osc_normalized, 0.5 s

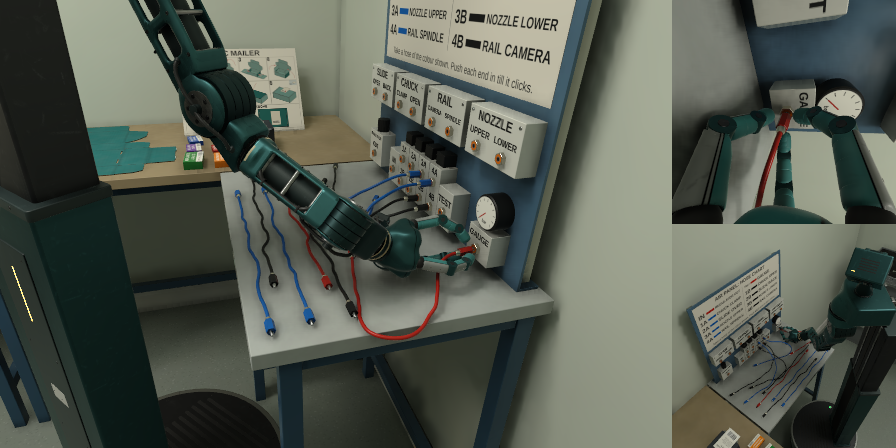R 320 -494 50, 72 -68 -15, -30 -50 81, 27, tips 0 -22 153, 19 11 153, -19 11 153. Base. Camera -360 -697 444, 73 50 -46, 57 -82 2

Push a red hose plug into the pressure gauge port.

[-0.003, 0.004, -0.002, -0.008, -0.018, 0.009, 0.77, 0.000, 0.035, -0.001, -0.032, -0.016, 0.000, 0.034, -0.021, 0.000, 0.000, 0.000, 0.000]
